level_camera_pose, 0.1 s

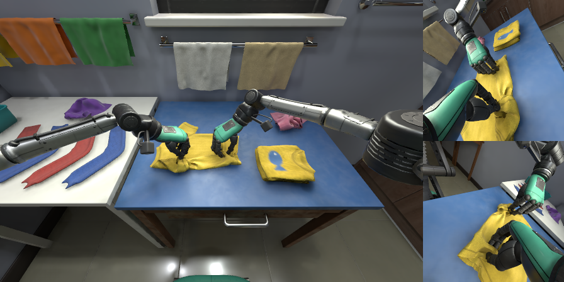R 50 448 374, 1 100 -5, -95 0 -30, 14, tips 15 32 124, 21 61 125, 4 61 125, -13 54 122, -28 59 109. L -111 419 338, -1 100 -1, -87 -1 -49, 0, tips 12 -51 122, 21 -46 124, 7 -58 130, -13 -47 121, -28 -49 110. Base. Head 0 33. Camera 1216, 0 71 70, 100 0 0
R513612343501600495405500470014t500500500i500500500m500500500r500500500l500500500 L472605334499600499413499451000t500500500i500500500m500500500r500500500l500500500 B500500500 E500500

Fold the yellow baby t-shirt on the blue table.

R513613343502600494405500470000t500505500i500495500m500496500r500494499l500495500 Lt508470482i498518491m498521489r500499500
